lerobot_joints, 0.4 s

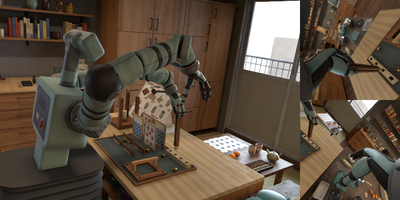R joints 54 136 -22 108 150 -81 38, 380 -409 435, 0 0 -100, 100 0 0, 81, tips 13 -10 103, 18 89 104, 3 89 105. L joints 109 31 -81 68 128 -60 -21, 579 -91 248, 26 0 -96, -1 100 0, 15, tips 12 -26 106, 18 -54 106, 3 -53 105. Torso joints 215. Base. Camera -240 -1074 664, 53 81 -27, 85 -53 8
{"right_j1.pos": 54.1, "right_j2.pos": 135.8, "right_j3.pos": -21.6, "right_j4.pos": 108.3, "right_j5.pos": 149.9, "right_j6.pos": -80.8, "right_j7.pos": 37.9, "right_grip.pos": 100, "right_thumb_x.pos": 12.6, "right_thumb_y.pos": -10.3, "right_thumb_z.pos": 103.3, "right_index_x.pos": 17.8, "right_index_y.pos": 89.0, "right_index_z.pos": 104.3, "right_middle_x.pos": 3.4, "right_middle_y.pos": 89.5, "right_middle_z.pos": 105.3, "left_j1.pos": 109.4, "left_j2.pos": 30.6, "left_j3.pos": -80.5, "left_j4.pos": 68.3, "left_j5.pos": 128.2, "left_j6.pos": -59.8, "left_j7.pos": -21.3, "left_grip.pos": 18, "left_thumb_x.pos": 12.2, "left_thumb_y.pos": -26.0, "left_thumb_z.pos": 106.1, "left_index_x.pos": 18.3, "left_index_y.pos": -53.7, "left_index_z.pos": 105.7, "left_middle_x.pos": 2.6, "left_middle_y.pos": -52.8, "left_middle_z.pos": 104.9, "t1.pos": 215.4, "forward.pos": 0.0, "left.pos": 0.0, "turn_left.pos": 0.0}

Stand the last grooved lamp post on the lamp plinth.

{"right_j1.pos": 54.1, "right_j2.pos": 135.7, "right_j3.pos": -21.6, "right_j4.pos": 108.2, "right_j5.pos": 149.9, "right_j6.pos": -80.9, "right_j7.pos": 37.8, "right_grip.pos": 100, "right_thumb_x.pos": 12.6, "right_thumb_y.pos": -10.2, "right_thumb_z.pos": 103.3, "right_index_x.pos": 17.8, "right_index_y.pos": 89.0, "right_index_z.pos": 104.3, "right_middle_x.pos": 3.4, "right_middle_y.pos": 89.4, "right_middle_z.pos": 105.3, "left_j1.pos": 111.8, "left_j2.pos": 40.8, "left_j3.pos": -81.5, "left_j4.pos": 85.5, "left_j5.pos": 125.3, "left_j6.pos": -57.4, "left_j7.pos": -12.5, "left_grip.pos": 0, "left_thumb_x.pos": 12.4, "left_thumb_y.pos": -40.0, "left_thumb_z.pos": 102.6, "left_index_x.pos": 17.9, "left_index_y.pos": -46.7, "left_index_z.pos": 103.8, "left_middle_x.pos": 2.5, "left_middle_y.pos": -47.0, "left_middle_z.pos": 103.0, "t1.pos": 215.3, "forward.pos": 0.0, "left.pos": -0.1, "turn_left.pos": 0.0}
